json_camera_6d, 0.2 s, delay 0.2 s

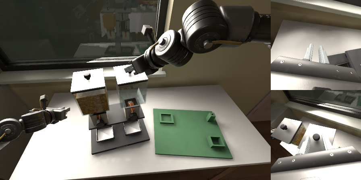R -13 -90 512, -54 7 84, 71 -49 50, 39. L -391 108 736, 7 -9 99, 100 6 -7, 20. Base. Camera 756, 0 -72 -69
{"right": {"position": [-0.013, -0.090, 0.512], "rotation": [-0.447, -0.868, -0.214, 0.715, -0.491, 0.498], "gripper": 0.039}, "left": {"position": [-0.391, 0.108, 0.736], "rotation": [0.057, -0.993, -0.099, 0.996, 0.064, -0.068], "gripper": 0.020}, "base": [0.000, 0.000, 0.000]}

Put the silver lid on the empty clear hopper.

{"right": {"position": [0.015, -0.094, 0.452], "rotation": [-0.447, -0.868, -0.215, 0.715, -0.491, 0.498], "gripper": 0.080}, "left": {"position": [-0.390, 0.108, 0.736], "rotation": [0.057, -0.993, -0.101, 0.996, 0.064, -0.068], "gripper": 0.020}, "base": [0.000, 0.000, 0.000]}
